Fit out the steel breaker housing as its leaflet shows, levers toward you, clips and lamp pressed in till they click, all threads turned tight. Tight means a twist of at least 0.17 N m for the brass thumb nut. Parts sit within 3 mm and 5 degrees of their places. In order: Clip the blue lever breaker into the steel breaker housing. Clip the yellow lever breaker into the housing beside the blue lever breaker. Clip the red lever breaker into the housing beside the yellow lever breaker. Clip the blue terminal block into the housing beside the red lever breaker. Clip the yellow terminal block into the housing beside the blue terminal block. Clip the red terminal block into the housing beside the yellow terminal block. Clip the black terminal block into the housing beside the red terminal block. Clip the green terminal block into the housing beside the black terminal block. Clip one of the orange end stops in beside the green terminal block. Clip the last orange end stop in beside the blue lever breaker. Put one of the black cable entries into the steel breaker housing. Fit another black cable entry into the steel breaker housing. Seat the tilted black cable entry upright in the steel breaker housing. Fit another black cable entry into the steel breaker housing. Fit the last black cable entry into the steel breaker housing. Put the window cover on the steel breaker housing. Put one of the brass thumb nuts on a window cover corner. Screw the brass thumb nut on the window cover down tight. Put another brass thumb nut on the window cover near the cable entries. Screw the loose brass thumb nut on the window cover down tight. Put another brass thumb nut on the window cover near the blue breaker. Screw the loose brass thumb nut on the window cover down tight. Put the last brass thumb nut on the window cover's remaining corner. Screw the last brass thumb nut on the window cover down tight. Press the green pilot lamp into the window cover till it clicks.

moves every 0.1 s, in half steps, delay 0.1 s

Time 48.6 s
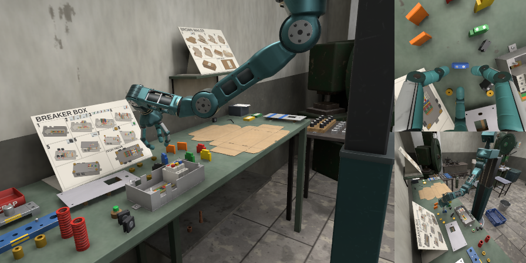C515 R458582510520597512500512401050t500466653i529517652m471517652e509535467

hold
hold
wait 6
R500520500500500498500
R500540500
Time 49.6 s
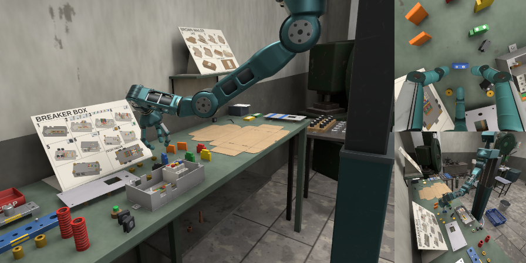C515 R458582510521597512500512401050t500466653i529517652m471517652e509535467

R500548500
R500546500
R500538500
R500526500
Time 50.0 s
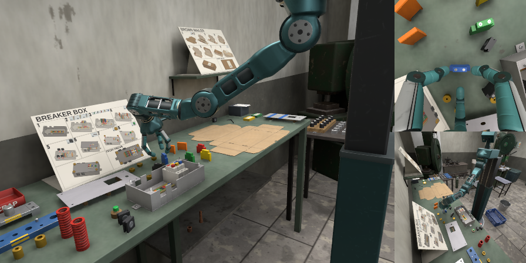C515 R458592510522597512500512401050t500466653i529517652m471517652e509535467

R500512500
hold
hold
Rt500503500i498499500m502499500
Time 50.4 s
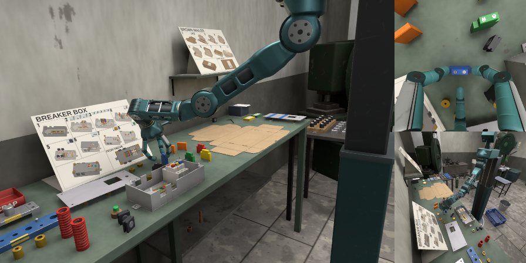C515 R458595510521597512500512401050t500466653i529517652m471517652e509535467

Rt500509500i493496500m507496500
Rt500513500i490494500m510494500
Rt500508500i493496500m507496500
Rt500503498i495497498m504498498
Rt500506496i491495495m506497496
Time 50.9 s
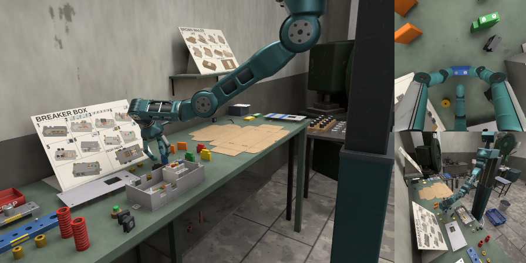C515 R458595510521597512500512401034t500475654i523514653m480512652e509535467

Rt500509495i487493493m509495495
Ri489494495
Rt500510496i489493495
hold
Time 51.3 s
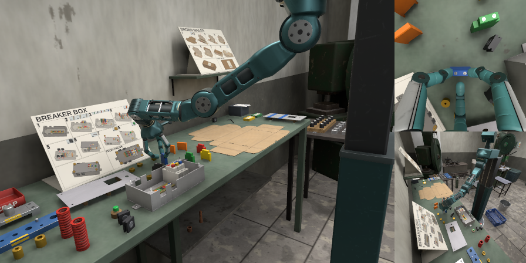C515 R458595510521597512500512401026t500475652i522513652m488507648e509535467

Rt500510497
hold
R500492500
R500482500
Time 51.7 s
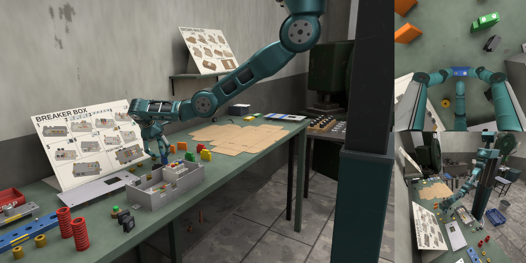C515 R458594510521597512500512401026t500475652i522513652m489507647e509535467

R500472500
R500468500
R500472500
R500478500
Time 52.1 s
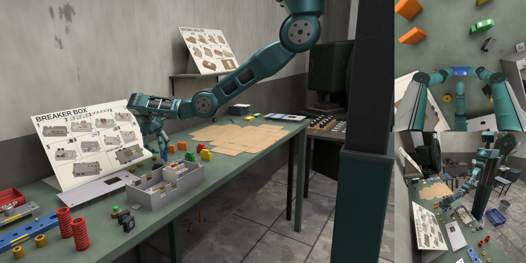C515 R458588510521597512500512401025t500475652i522513652m489507647e509535467

hold
R500496500
hold
hold
R500482500
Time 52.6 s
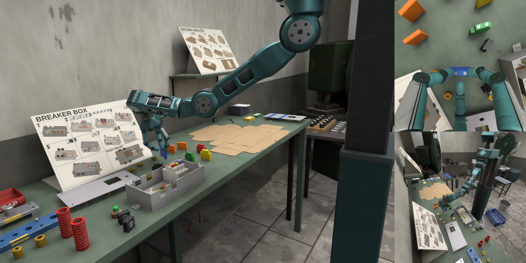C515 R458587510521597512500512401025t500475652i522513652m489507647e509535467

R500464500
R500456500
R500460500
R500470500
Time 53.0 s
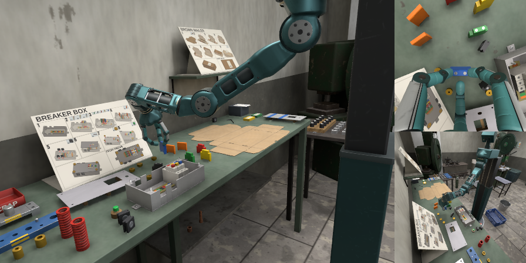C515 R458579510521597512500512401025t500475652i522513652m489507647e508534467

R500484500
R502494500
hold
hold
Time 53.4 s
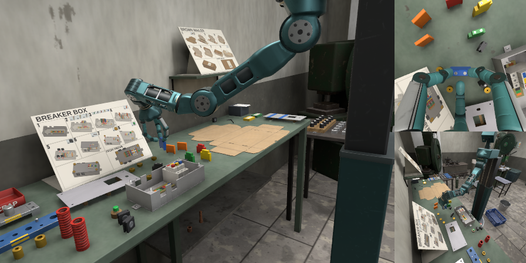C515 R458577510521597512500512401025t500475652i522513652m489507647e508534467

hold
R500496500t500510496i489493496
R498482500e498482500
R498466500e498464500
R500452500i489492495e498454500
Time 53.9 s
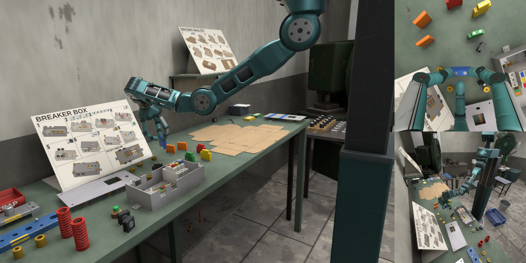C515 R458573510521597512500512401026t500476652i522513652m489507647e508530467

R502446500e500454500
R502450500e500454500
R500452500e500454500
R500458500e500456500
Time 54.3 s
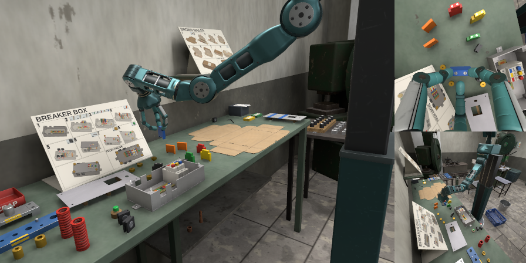C515 R458562510521597512500512401026t500476652i522513652m489507647e508520467

R500468500i489492495e500458500
Ri489492495
Ri489492495
Ri489492495
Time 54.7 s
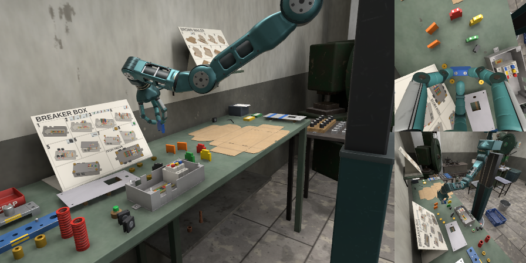C515 R458558510521597512500512401026t500476652i522513652m489507647e508515467

Ri489492495
Ri489492495
R500498498i489492495
R503500483500496500500i489492495
R507506462500492500500i489492495
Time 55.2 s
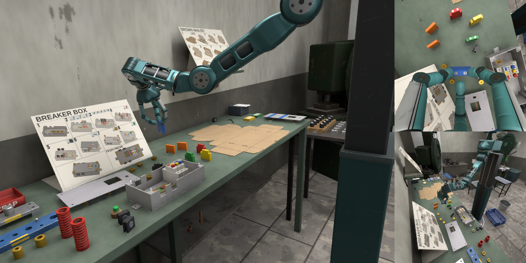C515 R458558510521597512500512401026t500476652i522513652m489507647e508516467

R510512439500488498500i489492495
R515514422500486498500i489492495
R518518403500482498500i489492495
R519520390500480500500i489492495
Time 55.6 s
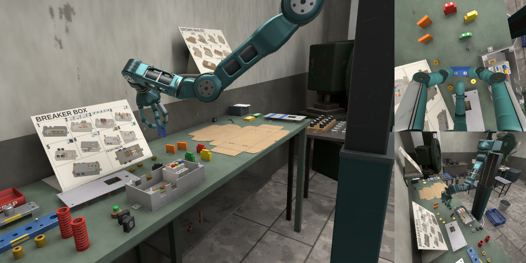C515 R460561496521597514509512401026t500476652i522513652m489507647e514525457

R520520384500478500500i489492495
R520518386500478500500i489492495
R522518394500480498500i489492495
R522518406498482500500i489492495
